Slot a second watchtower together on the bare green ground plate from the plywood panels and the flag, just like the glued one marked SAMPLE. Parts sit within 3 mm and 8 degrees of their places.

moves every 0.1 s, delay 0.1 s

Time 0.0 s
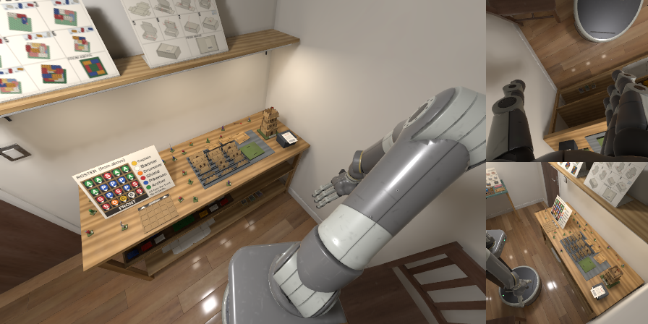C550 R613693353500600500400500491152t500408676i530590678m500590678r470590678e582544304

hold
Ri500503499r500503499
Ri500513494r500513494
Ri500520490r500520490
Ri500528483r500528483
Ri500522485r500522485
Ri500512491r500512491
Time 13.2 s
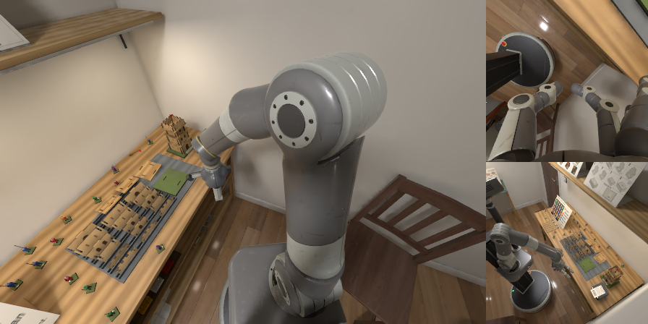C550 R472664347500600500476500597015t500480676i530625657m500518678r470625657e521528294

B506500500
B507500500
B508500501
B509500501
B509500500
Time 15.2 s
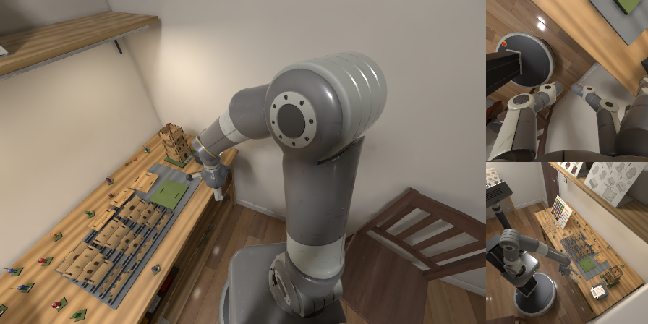C550 R472664347500600500476500597015t500480676i530625657m500518678r470625657e521528294

B507500500
B506500500
B505500500
B504500500
B504500500
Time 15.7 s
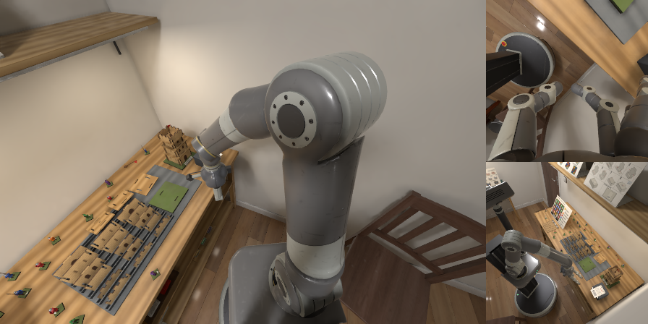C550 R472665347500600500476500597015t500480676i530625657m500518678r470625657e521528294

hold
B502500500
hold
hold
hold
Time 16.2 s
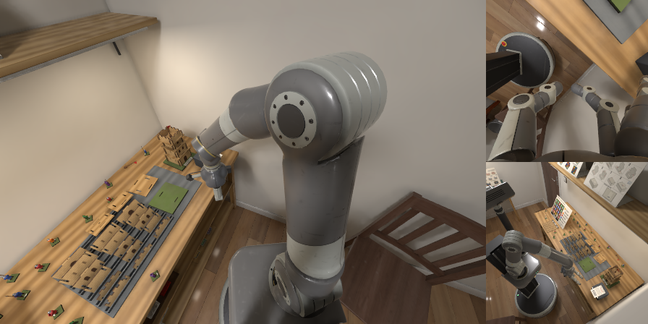C550 R472664347500600500476500597015t500480676i530625657m500518678r470625657e521528294

hold
hold
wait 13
R499500498
R496500489500498500500
R492500478500496500500
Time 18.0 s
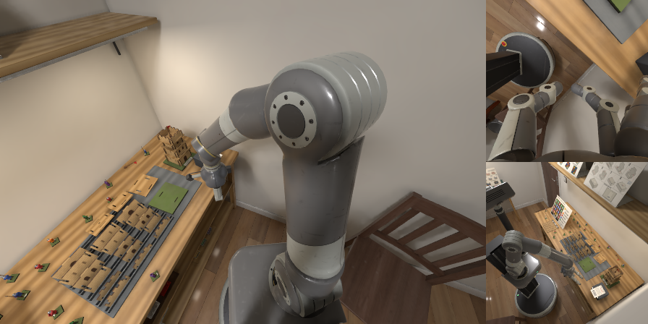C550 R472665346500600500476500597015t500480676i530625657m500518678r470625657e521528294

R487499465500494500500
R483499456500493500500
R483499456500493500500
R486500461500493500500
R489500471500495500500
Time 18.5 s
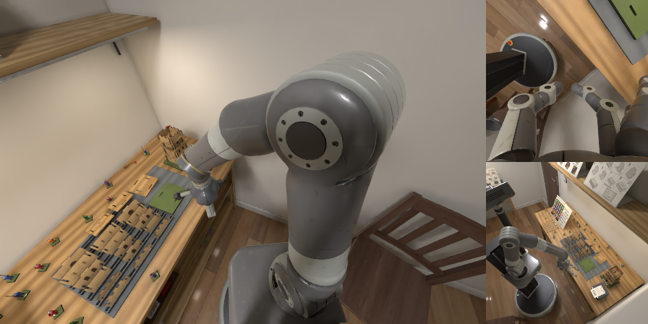C550 R464664327500600500466500594015t500480676i530625657m500518678r470625657e521526285

R492500480499497500500
R496500490
R499500497
hold
hold
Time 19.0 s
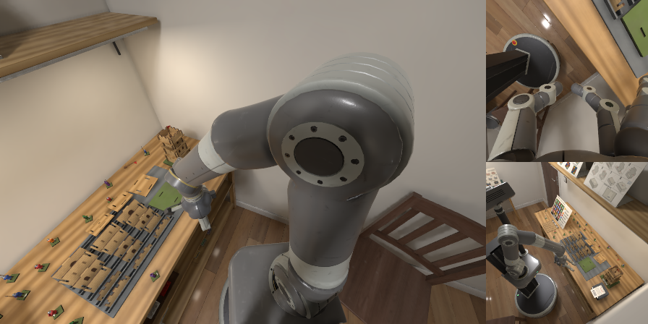C550 R461664317500600500461500592015t500480676i530625657m500518678r470625657e520525282

B496500500
B485500500
B471500499
B458500499
B449500499
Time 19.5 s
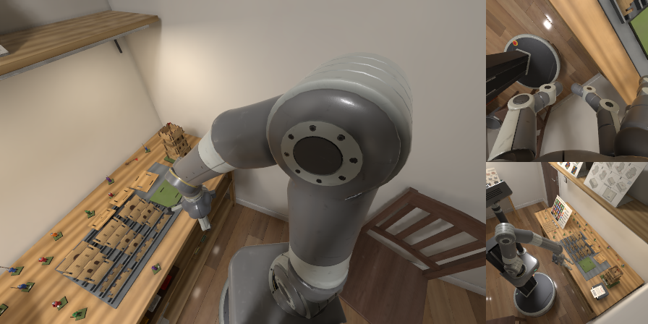C550 R461664317500600499461501592015t500480676i530625657m500518678r470625657e520525284

B445500499
B446500499
B453500499
B463500499
B477500499
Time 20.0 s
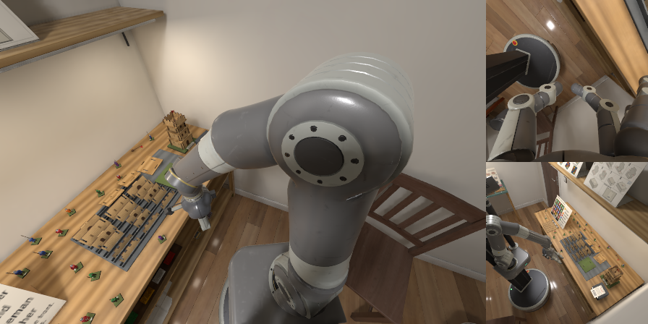C550 R461664318500600500461500592015t500480676i530625657m500518678r470625657e520525283

B492500502
B500500513
B502500529
B502500545
R499499498501499500500 B503500557
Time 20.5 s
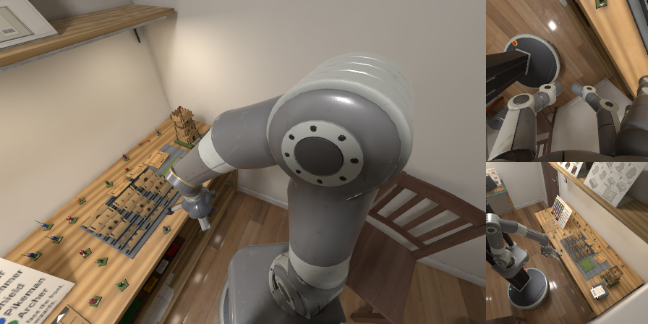C550 R461664317500600499461500592015t500480676i530625657m500518678r470625657e521525282

B503500562
B503500563
R500500499 B502500557
B502500546
R501500500 B501500531
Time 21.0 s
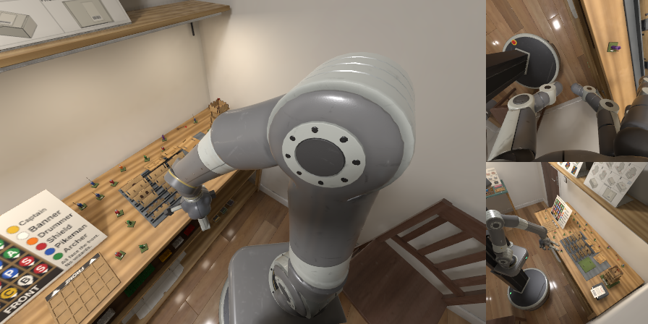C550 R461664317500600500460500592015t500480676i530625657m500518678r470625657e521525282

B501500513
R501500501 B505500500
B513500492
B522500486
B532500481
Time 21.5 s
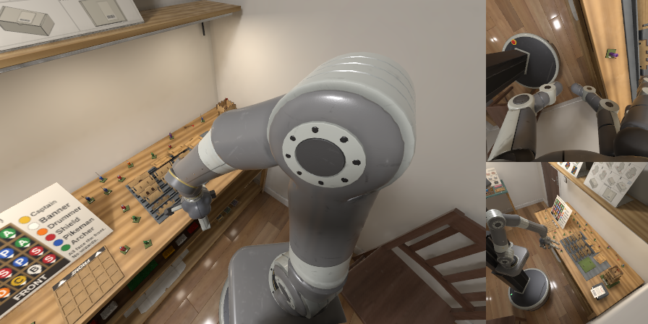C550 R461664318500600501460499592015t500480676i530625657m500518678r470625657e521525281

B540499477
R501500501499501500500 B547499473
R501500501 B554499471
B560498468
B564498465
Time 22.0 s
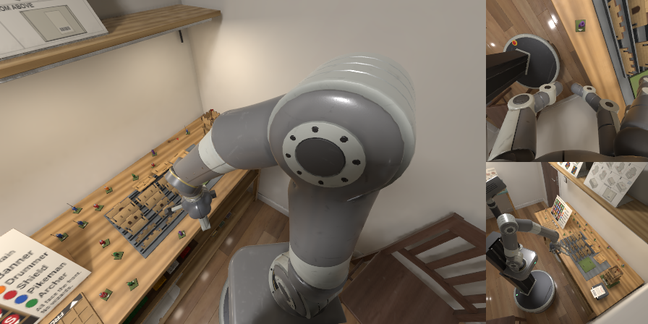C550 R461664318500600500461500592015t500480676i530625657m500518678r470625657e521525278

B566498465
B566498464
B566498463
B564498464
B561498466
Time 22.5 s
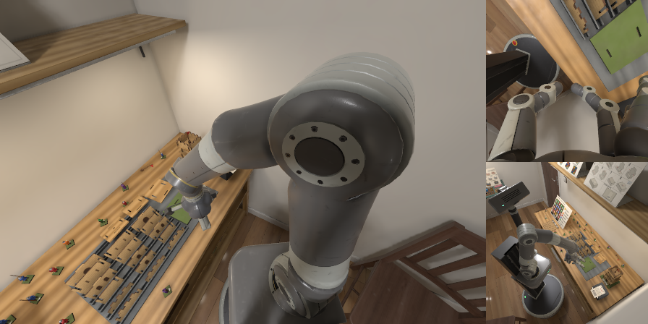C550 R461664317500600500461500592015t500480676i530625657m500518678r470625657e521525278

B556498469
B550498473
B543499478
B534499483
B526499486
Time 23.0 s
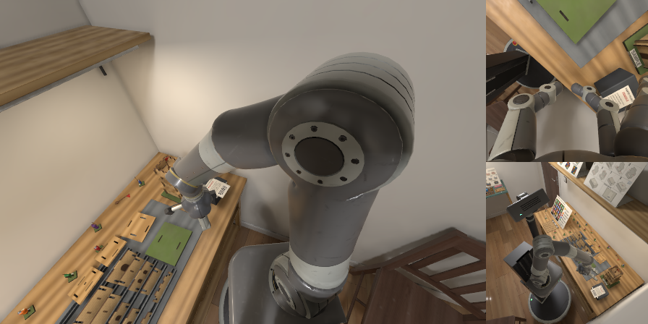C550 R461664317500600499461501592015t500480676i530625657m500518678r470625657e521525279

B517499491
hold
B501500504
B500500513
R500500500 B501500524
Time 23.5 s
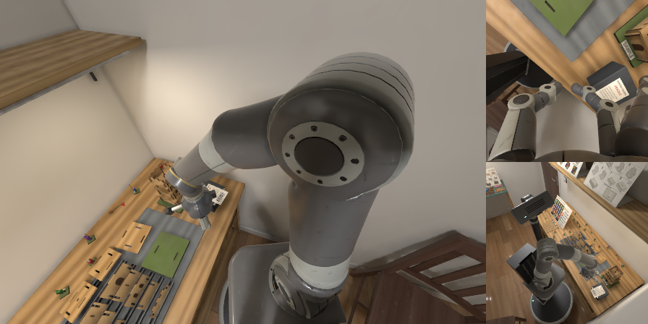C550 R461664318500600500461500592015t500480676i530625657m500518678r470625657e521525282

B502500535
R499500499 B502500545
B503500553
R500500499500499500500 B504500560
R500500500 B504500567
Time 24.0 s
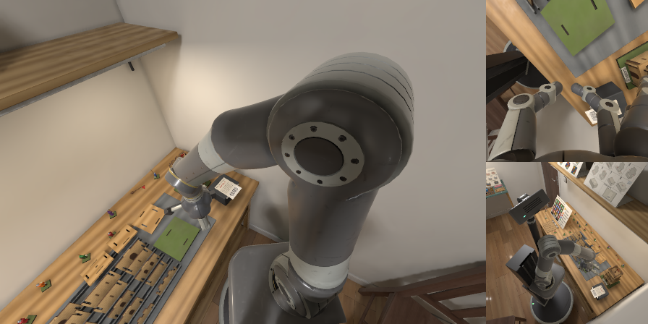C550 R461664317500600500461500592015t500480676i530625657m500518678r470625657e521525282

B504500572
B504500575
B504500576
B505500577
B505500576
